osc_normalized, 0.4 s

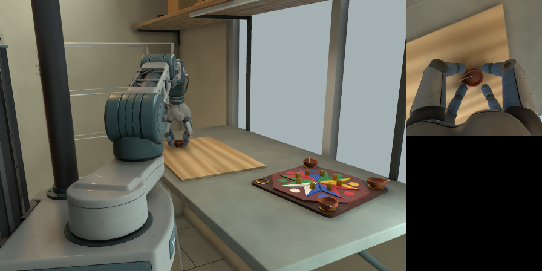R 210 734 39, 1 19 -98, 75 65 13, 55, tips 0 -37 157, 37 0 157, 0 37 158, -37 0 157. Base. Camera 175 -570 368, 10 97 -23, 99 -11 -2

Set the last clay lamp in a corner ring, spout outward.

[-0.001, 0.001, -0.019, 0.000, 0.000, 0.000, 0.34, 0.000, 0.017, 0.000, -0.016, 0.000, 0.000, 0.000, -0.014, 0.000, 0.014, 0.000, 0.000, 0.000, 0.000, 0.000]
